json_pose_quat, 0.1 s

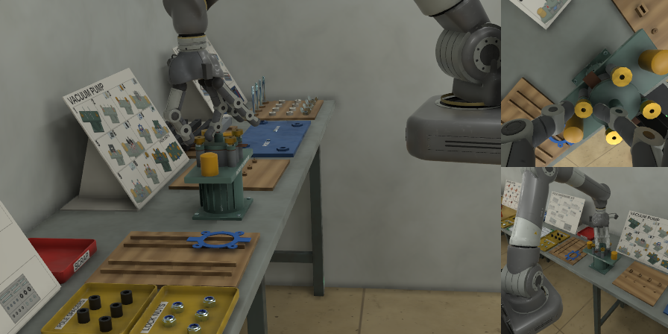R 590 204 186, 0 0 -100, -55 -83 0, 25, tips 0 -26 176, 30 122 159, 0 22 178, -30 122 159. Base. Camera -160 1557 541, 41 -87 -27, -91 -41 -6
{"arm": {"position": [0.590, 0.204, 0.186], "rotation": [0.000, -0.957, 0.289, 0.002], "gripper": 0.025, "thumb": [0.000, -0.026, 0.176], "index": [0.030, 0.122, 0.159], "middle": [0.000, 0.022, 0.178], "ring": [-0.030, 0.122, 0.159]}, "base": [0.000, 0.000, 0.000]}

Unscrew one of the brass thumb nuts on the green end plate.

{"arm": {"position": [0.589, 0.204, 0.185], "rotation": [0.001, -0.866, 0.501, 0.002], "gripper": 0.018, "thumb": [0.000, -0.022, 0.176], "index": [0.030, 0.125, 0.157], "middle": [0.000, 0.019, 0.178], "ring": [-0.030, 0.125, 0.157]}}
